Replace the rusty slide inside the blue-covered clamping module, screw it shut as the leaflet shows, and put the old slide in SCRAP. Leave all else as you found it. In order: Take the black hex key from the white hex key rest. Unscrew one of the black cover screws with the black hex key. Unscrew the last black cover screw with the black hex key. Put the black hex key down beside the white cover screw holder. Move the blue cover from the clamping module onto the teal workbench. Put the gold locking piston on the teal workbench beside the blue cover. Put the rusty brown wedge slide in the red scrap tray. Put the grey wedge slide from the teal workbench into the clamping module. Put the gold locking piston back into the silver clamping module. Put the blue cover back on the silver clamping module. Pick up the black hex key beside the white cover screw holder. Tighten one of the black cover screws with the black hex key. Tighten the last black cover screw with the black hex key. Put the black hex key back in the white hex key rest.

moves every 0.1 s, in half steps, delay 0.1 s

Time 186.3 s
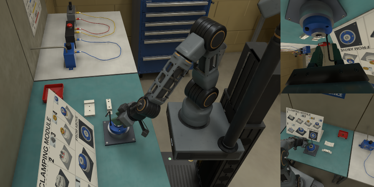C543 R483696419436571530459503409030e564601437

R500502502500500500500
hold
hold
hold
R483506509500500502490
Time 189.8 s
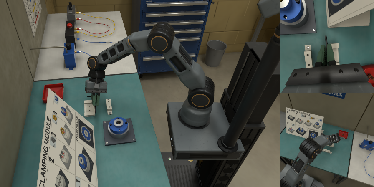C543 R453708452496583444405480477005e527619459

R476546534471514462500
R489540515485508479500
R498530504
R502520498
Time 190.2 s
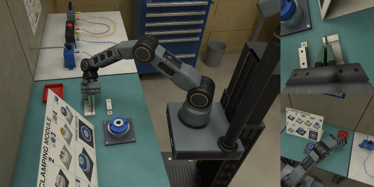C543 R449717459508570430401499488005e513638469

R500514498
hold
R500502500
hold
hold
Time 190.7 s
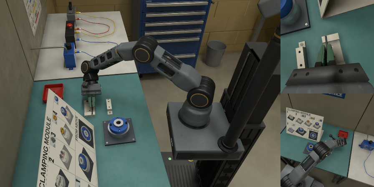C543 R449719458508571430401499488005e512640469

R500502500500500500514
R500502500500500500511
hold
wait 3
R500492500500500500514
